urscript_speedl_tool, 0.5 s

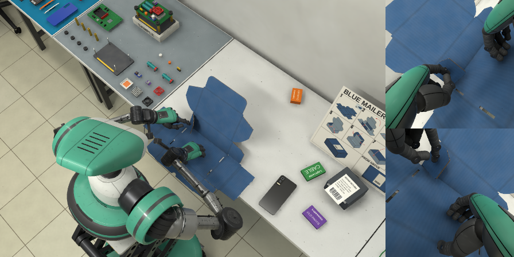R -130 1682 790, 1 100 1, 70 -2 72, 50, tips 14 14 124, 21 80 125, 4 79 125, -12 80 122, -28 82 109. L -195 1658 926, 22 97 6, -92 23 -31, 0, tips 33 -78 95, 27 -109 122, 5 -40 64, -10 -37 59, -22 -38 54. Base. Camera 1699, -6 87 48, 100 7 0

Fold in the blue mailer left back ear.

speedl(in_tool([0.000, 0.000, 0.000, 0.00, 0.00, 0.00]), a=5) # right
rq_move(107) # right
set_thumb([0.000, 0.000, 0.000]) # right
set_index([0.000, 0.000, 0.000]) # right
set_middle([0.000, 0.002, 0.000]) # right
set_ring([0.000, 0.000, 0.000]) # right
set_little([0.000, 0.000, 0.000]) # right
speedl(in_tool([0.012, -0.024, 0.017, -0.02, -0.03, -0.14]), a=5) # left
rq_move(255) # left
set_thumb([0.000, 0.000, 0.000]) # left
set_index([0.003, -0.001, -0.001]) # left
set_middle([0.000, 0.000, 0.000]) # left
set_ring([0.000, 0.000, 0.000]) # left
set_little([0.000, 0.000, 0.000]) # left
set_base([0.000, 0.000, 0.000])
